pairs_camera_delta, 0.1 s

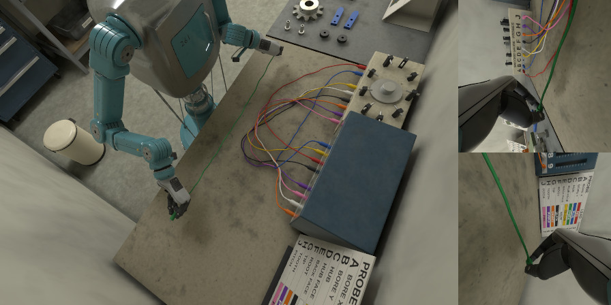R -178 201 757, -27 84 46, 82 46 -35, 2, tips 13 34 125, 16 58 126, 6 44 64. L 200 -429 960, 47 -31 83, -85 -41 33, 2, tips 15 -35 124, 16 -58 126, 6 -45 64. Base. Camera 821, -13 -37 -92

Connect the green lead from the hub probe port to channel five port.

R: position x=+5 y=-8 z=-11 rotation rx=-0.5 ry=-2.0 rz=-2.4 grip=-2 thumb thumb_x=+1 thumb_y=+9 thumb_z=-2 index index_x=+1 index_y=-9 index_z=-3 middle middle_x=+0 middle_y=+0 middle_z=+0 | L: position x=+2 y=-2 z=-9 rotation rx=+1.1 ry=+1.0 rz=+2.7 grip=-2 thumb thumb_x=+1 thumb_y=-8 thumb_z=-2 index index_x=+1 index_y=+9 index_z=-3 middle middle_x=+0 middle_y=+0 middle_z=+0 | base forward=+0 left=+0 turn_left=+0.0
